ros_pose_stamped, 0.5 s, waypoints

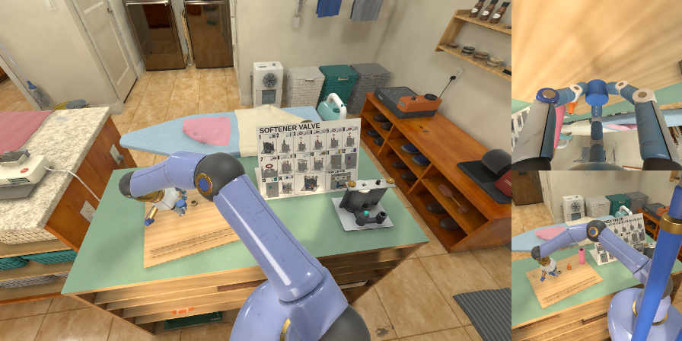R 546 357 59, 36 -25 -90, 86 46 22, 29, tips 0 -23 146, 20 12 146, -19 11 146. Base. Camera 20 141 750, 69 -9 -72, -13 -99 0
pose: {position: {x: 0.5459, y: 0.3566, z: 0.0588}, orientation: {x: 0.520, y: 0.824, z: -0.011, w: 0.226}}
gripper: {position: 0.0293}
thumb: {thumb_x: 0.0000, thumb_y: -0.0228, thumb_z: 0.1464}
index: {index_x: 0.0198, index_y: 0.0120, index_z: 0.1465}
middle: {middle_x: -0.0191, middle_y: 0.0110, middle_z: 0.1457}
base: {forward: 0.0000, left: 0.0000, turn_left: 0.000}

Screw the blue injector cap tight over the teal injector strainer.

pose: {position: {x: 0.5157, y: 0.2138, z: 0.0905}, orientation: {x: 0.403, y: 0.898, z: -0.005, w: 0.179}}
gripper: {position: 0.0140}
thumb: {thumb_x: 0.0000, thumb_y: -0.0068, thumb_z: 0.1394}
index: {index_x: 0.0019, index_y: -0.0003, index_z: 0.1364}
middle: {middle_x: -0.0020, middle_y: 0.0021, middle_z: 0.1378}
